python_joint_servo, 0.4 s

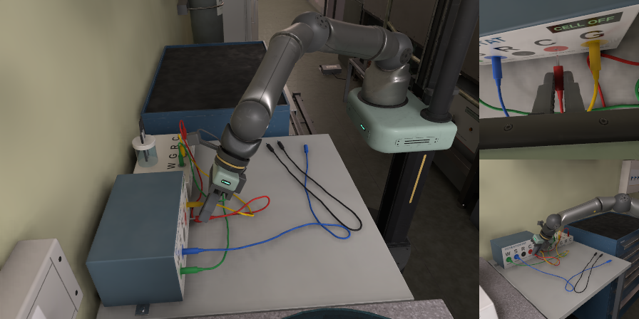R joints -24 68 48 55 110 -50 -101, 642 529 58, 47 23 -86, 0 -97 -26, 10. Torso joints 534. Camera 589 1093 587, -4 -82 -57, -100 7 -3
arm.servo_j([-0.425, 1.179, 0.836, 0.957, 1.920, -0.880, -1.757])
arm.gripper.move(0.010)
torso.move(0.534)

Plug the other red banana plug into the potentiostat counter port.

arm.servo_j([-0.431, 1.197, 0.843, 0.914, 1.928, -0.891, -1.789])
arm.gripper.move(0.000)
